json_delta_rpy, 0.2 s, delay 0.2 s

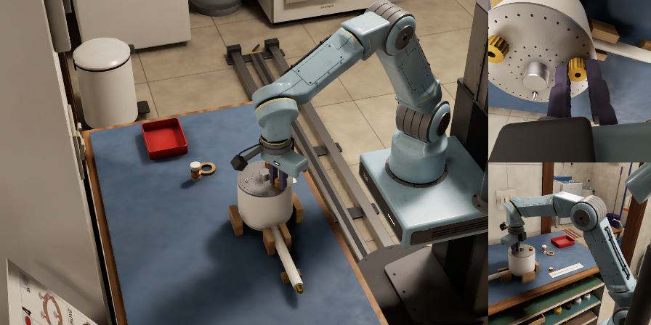R 529 246 1037, 0 0 -100, -49 87 0, 15. Camera 911 1550 2172, -18 -76 -62, -97 26 -3

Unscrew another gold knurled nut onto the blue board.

{"arm": {"position": {"x": 1.8, "y": 2.8, "z": 0.0}, "rotation": {"roll": 0.0, "pitch": 0.0, "yaw": 22.1}, "grip": 0.00}}
